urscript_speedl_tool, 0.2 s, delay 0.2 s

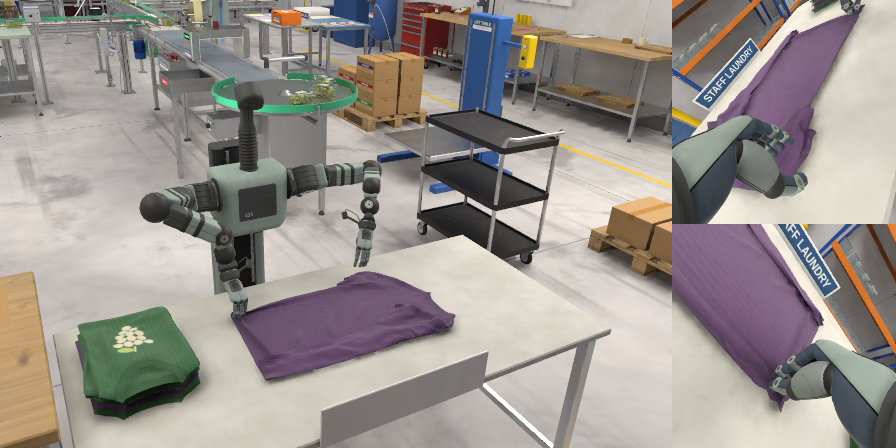R -282 1111 1640, -1 100 -1, 50 0 -87, 0, tips 12 34 105, 18 43 106, 4 42 105, -11 38 102. L 102 1062 1930, -20 98 4, -5 -5 100, 42, tips 10 -11 103, 20 -64 109, 3 -67 106, -11 -65 102. Base. Camera 1925, 1 43 90, 100 -2 0

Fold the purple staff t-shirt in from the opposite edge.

speedl(in_tool([0.000, 0.000, 0.000, 0.00, 0.00, 0.00]), a=5) # right
rq_move(255) # right
set_thumb([0.000, 0.000, 0.000]) # right
set_index([0.000, 0.000, 0.000]) # right
set_middle([0.000, 0.000, 0.000]) # right
set_ring([0.000, 0.000, 0.000]) # right
speedl(in_tool([-0.029, -0.040, 0.034, 0.29, -0.06, -0.03]), a=5) # left
rq_move(118) # left
set_thumb([0.005, -0.005, 0.005]) # left
set_index([0.000, 0.000, 0.000]) # left
set_middle([0.000, 0.000, 0.000]) # left
set_ring([0.000, 0.000, 0.000]) # left
set_base([0.000, 0.000, 0.00])
